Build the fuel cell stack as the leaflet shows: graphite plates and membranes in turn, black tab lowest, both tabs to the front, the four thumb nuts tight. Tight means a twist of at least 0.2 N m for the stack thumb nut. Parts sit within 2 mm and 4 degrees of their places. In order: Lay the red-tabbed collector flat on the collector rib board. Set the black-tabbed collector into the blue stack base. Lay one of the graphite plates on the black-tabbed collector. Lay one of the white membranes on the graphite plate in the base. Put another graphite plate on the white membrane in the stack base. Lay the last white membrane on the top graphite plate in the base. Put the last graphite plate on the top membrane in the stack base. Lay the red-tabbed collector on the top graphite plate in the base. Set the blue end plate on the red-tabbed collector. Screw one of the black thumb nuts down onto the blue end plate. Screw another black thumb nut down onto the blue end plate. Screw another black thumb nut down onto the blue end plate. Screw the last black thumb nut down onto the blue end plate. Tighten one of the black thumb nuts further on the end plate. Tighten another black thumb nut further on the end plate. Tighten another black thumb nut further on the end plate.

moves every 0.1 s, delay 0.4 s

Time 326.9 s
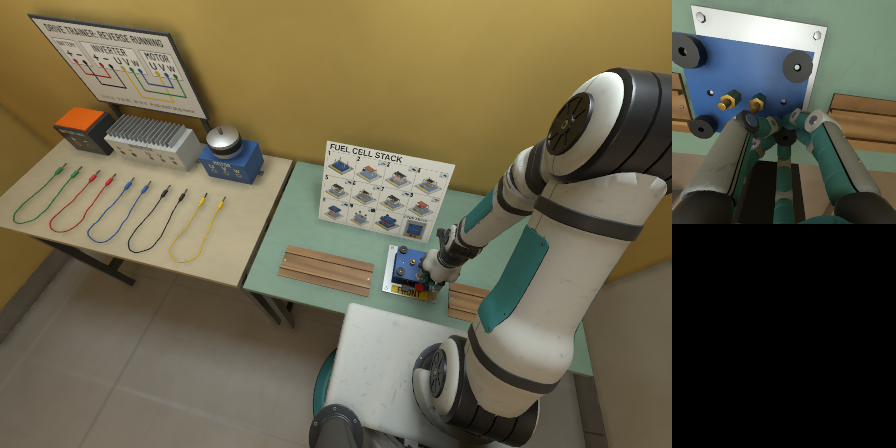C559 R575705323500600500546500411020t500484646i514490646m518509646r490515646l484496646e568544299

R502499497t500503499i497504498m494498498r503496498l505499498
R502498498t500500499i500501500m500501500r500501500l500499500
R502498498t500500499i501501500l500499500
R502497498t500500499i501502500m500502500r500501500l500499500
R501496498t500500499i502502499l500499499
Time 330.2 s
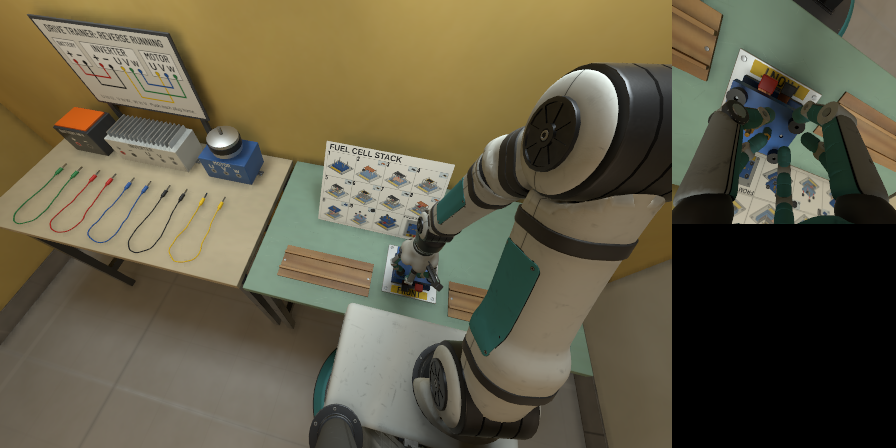C559 R556696328500600500417500555045t500469647i529490646m518524647r482525647l471491647e555538291

R498503499500447501500
R500508499500447501500
R501513499501448500500
R500516499501448500500
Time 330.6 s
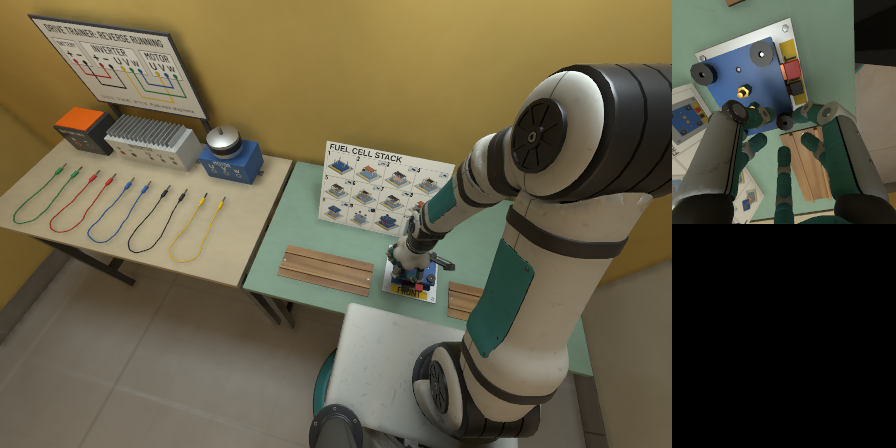C559 R552696329500600500402500481045t500469647i529490646m518524647r482525647l471491647e553538292

R500515499500451500500
R501510499500469500500
R501505499
R501501498501498500500
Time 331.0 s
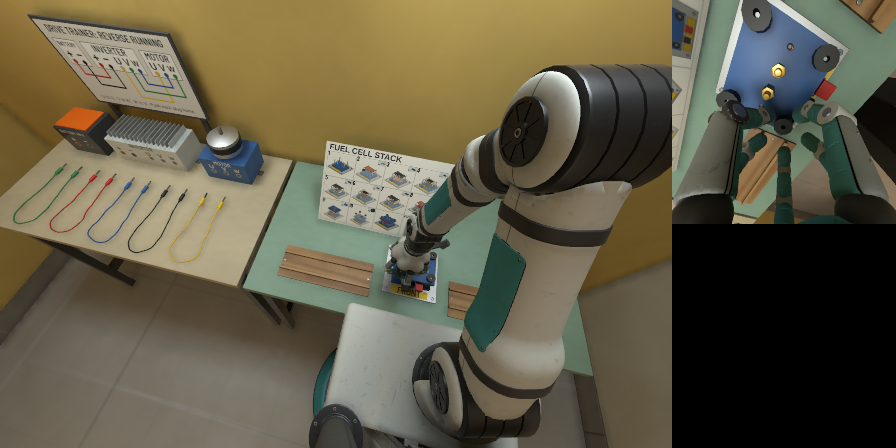C559 R552700329500600500444500417045t500469647i529490646m518524647r482525647l471491647e552540296

hold
hold
hold
R501500499500501500500t500504500i497501500m497498500r502496500l503501500
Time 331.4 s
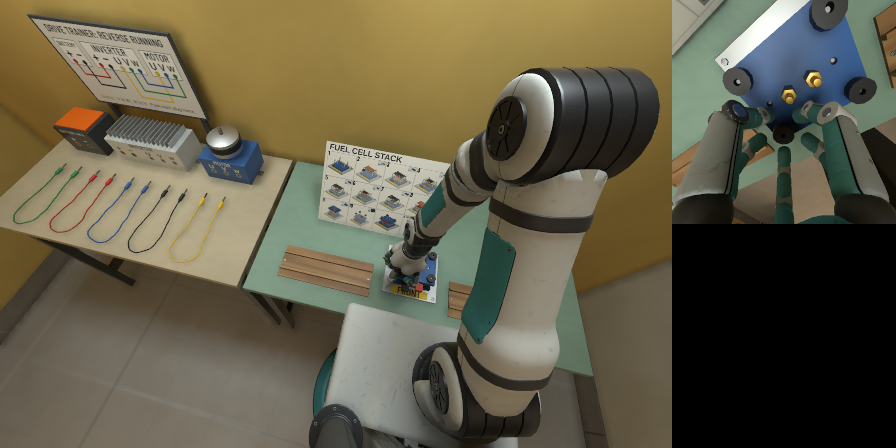C559 R552704329500600500478500403045t500469647i529490646m518524647r482525647l471491647e552544301

Rt500507500i494502500m495495500r504494500l507502500
R501500499t500510500i491503500m494492500r506491500l510503500
Rt500510500i489504500m494491500l511503500
Rt500505500i495502500m497495500r504495500l505502500
R500499499500501500500t500504500i495502500m497496500r503496500l501501500
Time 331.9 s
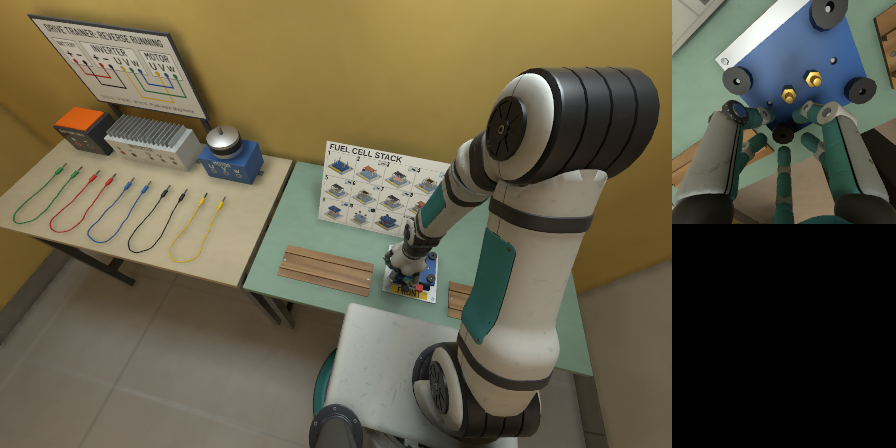C559 R552704329500600500478500402044t500470647i528491646m518524647r482524647l471491647e552544301

Rt500506497i493502496m495493495r506492495l509503495
R501500499500501500500t500511494i486504492m490488491r509487491l516505491
R501501499500502501500l516505491
R501500499500507501500t500508495i490503494m492491493r507489493l513505493
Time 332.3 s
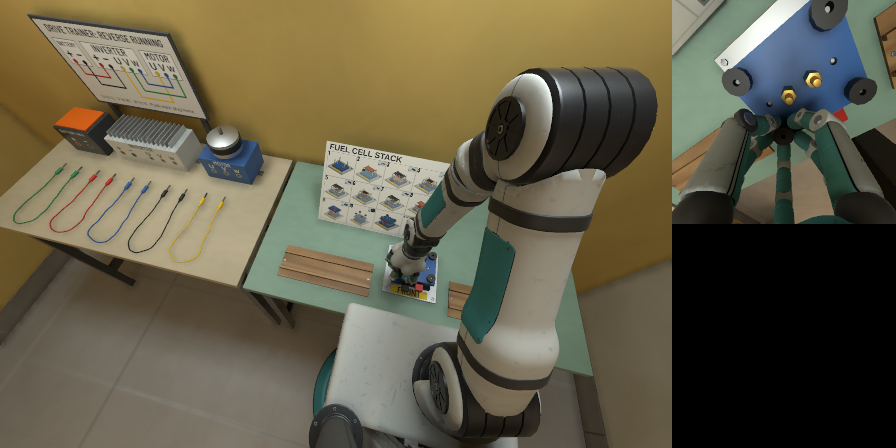C559 R552705329500600500478500403024t500481647i518494647m512516647r488517647l480493648e552544301

R501501498500525500500t500508495r507489493
R501501499500542500500t500509495i489503494m491490493r508488492l514505493
R501501499500550500500t500511494i486504492m489487491r510485490l517506490
R501501499500552500500t500515491i481506488m486484487r512481486l522507486
